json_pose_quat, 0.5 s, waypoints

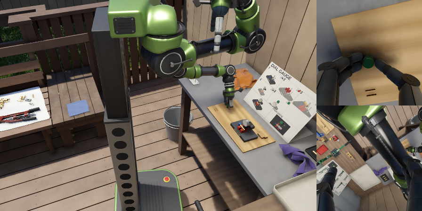R 264 -212 1601, 2 0 -100, 23 97 0, 126, tips 0 -75 146, 12 74 147, -12 74 147. L 559 239 879, 12 2 -99, -1 -100 -2, 24, tips 0 20 143, 12 -22 145, -12 -21 145. Base. Camera 5 -1002 2017, 6 75 -66, 100 -9 -1
{"right": {"position": [0.264, -0.212, 1.601], "rotation": [0.009, 0.118, 0.993, 0.001], "gripper": 0.126, "thumb": [0.000, -0.075, 0.146], "index": [0.012, 0.074, 0.147], "middle": [-0.012, 0.074, 0.147]}, "left": {"position": [0.559, 0.239, 0.879], "rotation": [0.011, -0.998, 0.004, -0.060], "gripper": 0.024, "thumb": [0.000, 0.020, 0.143], "index": [0.012, -0.022, 0.145], "middle": [-0.012, -0.021, 0.145]}, "base": [0.000, 0.000, 0.000]}

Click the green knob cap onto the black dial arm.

{"right": {"rotation": [0.010, 0.118, 0.993, 0.001]}, "left": {"position": [0.559, 0.239, 0.878], "rotation": [0.011, -0.998, 0.003, -0.060], "gripper": 0.023, "thumb": [0.000, 0.018, 0.145], "index": [0.012, -0.018, 0.146], "middle": [-0.012, -0.018, 0.146]}}
